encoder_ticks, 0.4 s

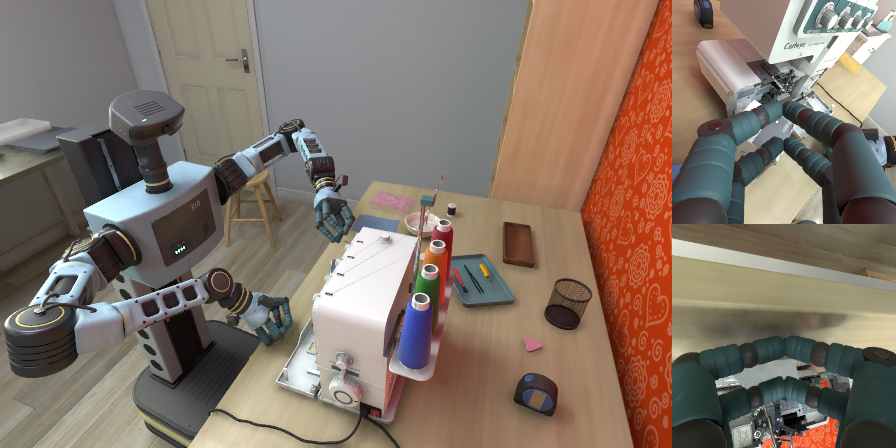R joints 110 51 -117 133 -130 48 169, 467 -68 13, 57 38 -72, -41 90 15, 0, tips 19 -5 108, 19 6 109, -19 5 108, -19 -5 108. L joints 131 71 -121 124 -73 24 -67, 514 119 189, 58 -70 -41, -59 -71 38, 0, tips 19 5 130, 19 -8 130, -19 -7 130, -19 6 130. Torso joints 468. Base. Camera 878 -596 743, -39 74 -55, 90 45 -3
3295,2631,719,3564,569,2592,3970,0,19,-5,108,19,6,109,-19,5,108,-19,-5,108,3542,2852,675,3455,1221,2324,1282,0,19,5,130,19,-8,130,-19,-7,130,-19,6,130,468,0,0,2048

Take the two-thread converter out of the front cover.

3267,2658,741,3567,571,2577,3958,0,19,5,100,19,-12,89,-19,-11,93,-19,11,93,3542,2852,675,3455,1221,2324,1283,0,19,3,129,19,-4,129,-19,-4,129,-19,3,129,468,0,0,2048
